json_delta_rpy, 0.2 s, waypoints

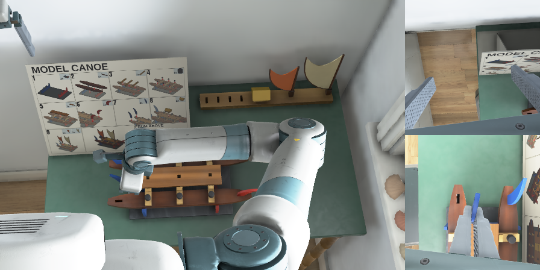R 421 -24 141, 7 27 -96, 97 -23 1, 5. L 711 218 359, 0 0 -100, 0 -100 0, 128. Base. Camera -23 -158 1362, 41 -6 -91, -15 -99 0

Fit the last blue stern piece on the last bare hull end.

{"right": {"position": {"x": -21.9, "y": 28.3, "z": -7.3}, "rotation": {"roll": 0.0, "pitch": 0.1, "yaw": 6.6}, "grip": 0.00}, "left": {"position": {"x": 0.0, "y": -0.1, "z": 0.1}}}
